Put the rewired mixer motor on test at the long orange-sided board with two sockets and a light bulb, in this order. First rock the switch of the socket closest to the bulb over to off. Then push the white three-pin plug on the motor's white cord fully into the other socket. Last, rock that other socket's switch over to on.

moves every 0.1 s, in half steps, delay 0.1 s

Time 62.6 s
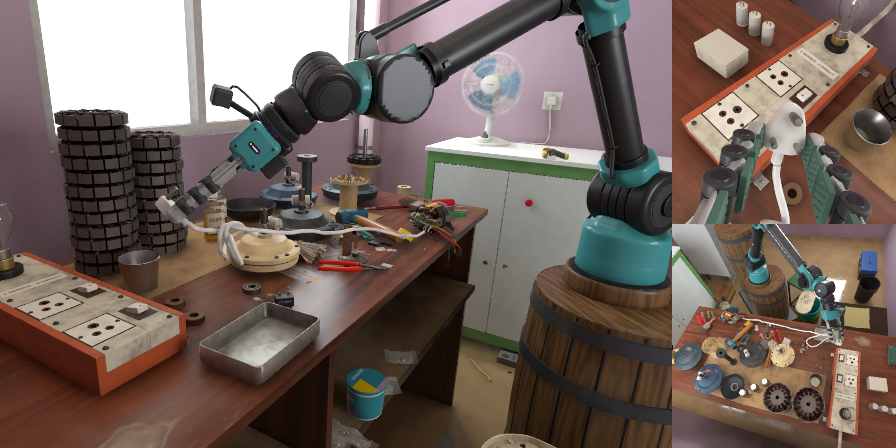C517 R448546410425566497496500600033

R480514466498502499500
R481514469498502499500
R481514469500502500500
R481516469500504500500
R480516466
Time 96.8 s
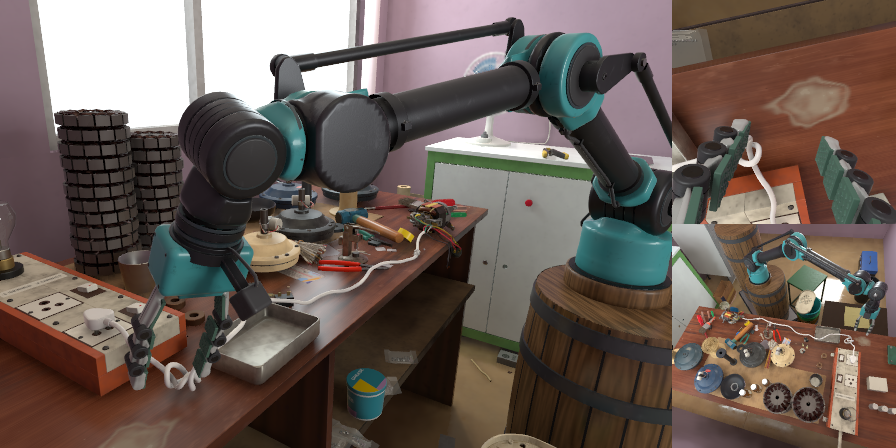C517 R460575359470595512422482441057

hold
R503484502504494501496
R503470502510486500490
R505456504516480499500
R506450505520476497484
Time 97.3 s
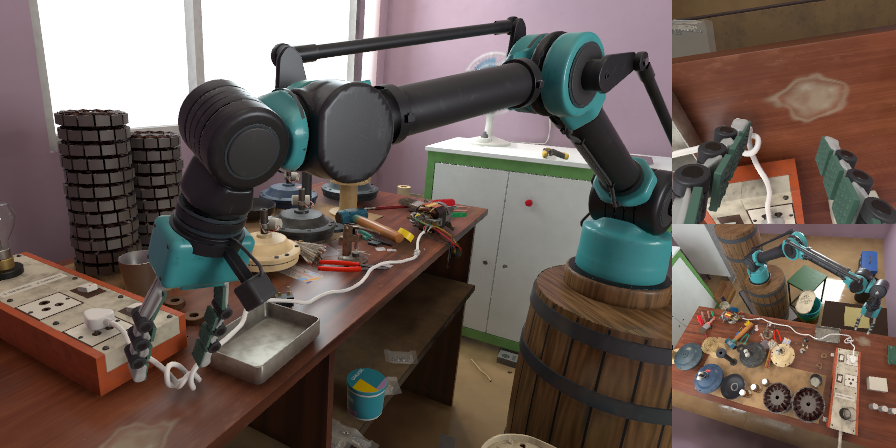C517 R460570359469594515427487433057

R505446506521472498500
R498448509520468503482
R493456517517468507500
R484466525513468512495
R476476529509466514500
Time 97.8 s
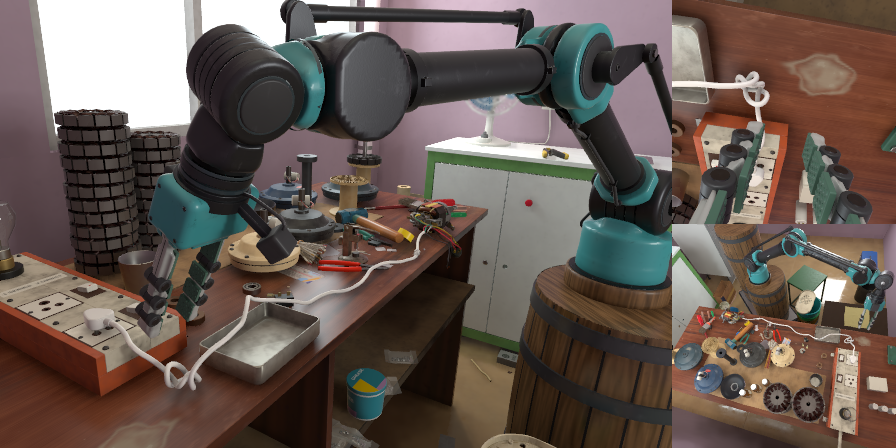C517 R459559363460589521450498413029

R474480533507466515494
R474482533505466516500
R474482533504466518493
R472482534504466518500
R470484537505466516492
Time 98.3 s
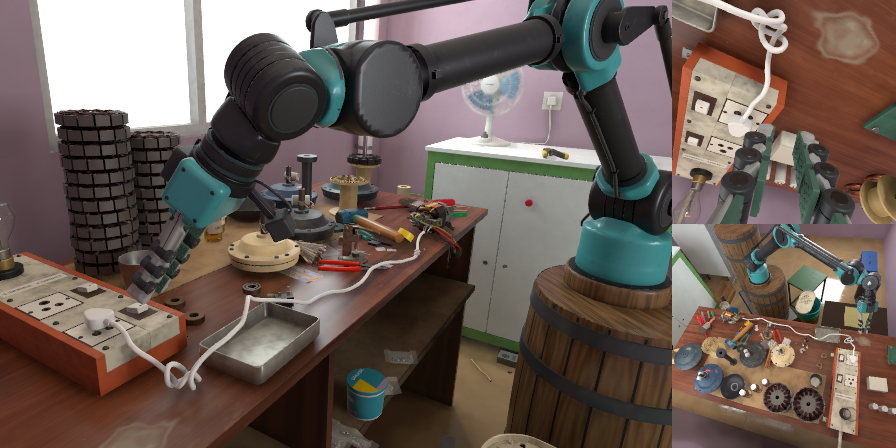C517 R451555371442581510481498402017

R461490543504466515500
R451496553501466513488
R440506565499464512500
R433516567500466510500
R435532554500476507500
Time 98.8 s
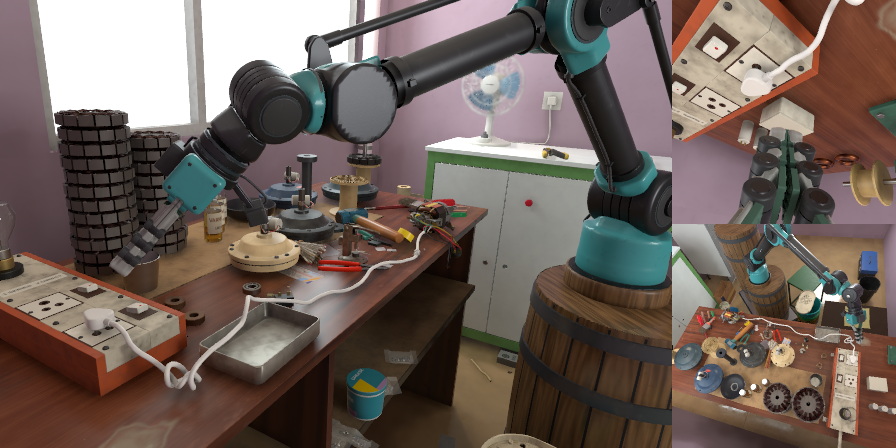C517 R436556386433573491513500401000

R444546536499486504500
R459548519
R472544511
R486536505
R496526502
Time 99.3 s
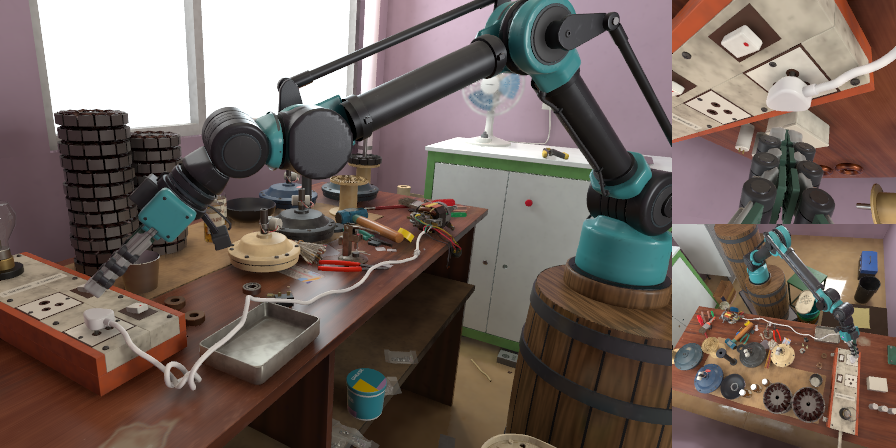C517 R426568391432572487519500402000

R500512500
R502502501
hold
hold
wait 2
R503502500
